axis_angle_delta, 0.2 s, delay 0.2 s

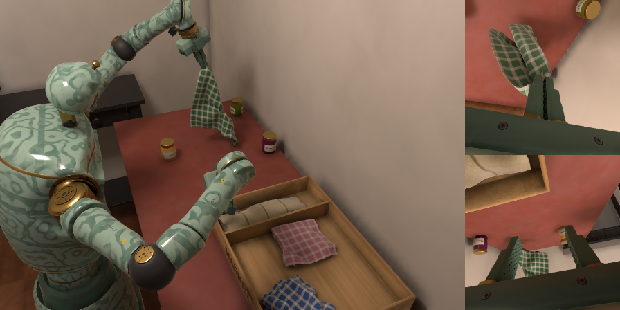R 491 -224 179, -1 67 -74, -100 -1 0, 60. L 599 232 342, 34 -2 -94, 90 30 32, 2. Base. Camera 239 -1020 906, 28 75 -60, 93 -35 -1

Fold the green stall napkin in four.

right position: -0.4 1.0 -0.7; rotation: 1.00 -0.03 0.00 2.4
left position: -1.4 -6.6 0.9; rotation: -0.47 0.08 0.88 17.2; gripper: 0.1
base: 0.0 0.0 0.0
